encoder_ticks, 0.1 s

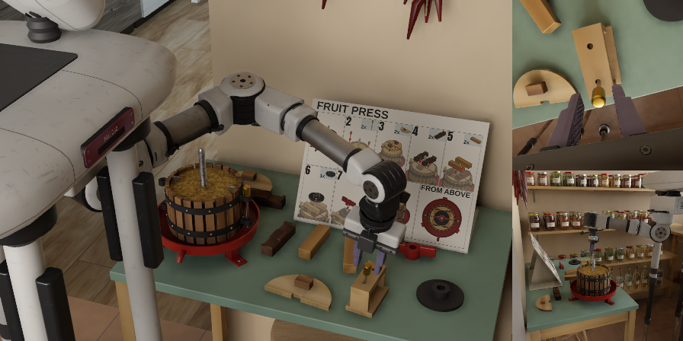R joints 24 98 99 96 87 91 69, 449 -478 123, 15 12 -98, -13 -98 -14, 34. Torso joints 635. Base. Camera -825 -750 1113, 80 32 -51, 36 -93 -3
2320,3164,3178,3137,3039,3078,2835,34,635,0,0,2048

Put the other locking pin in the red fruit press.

2323,3154,3194,3137,3055,3068,2830,34,635,0,0,2048
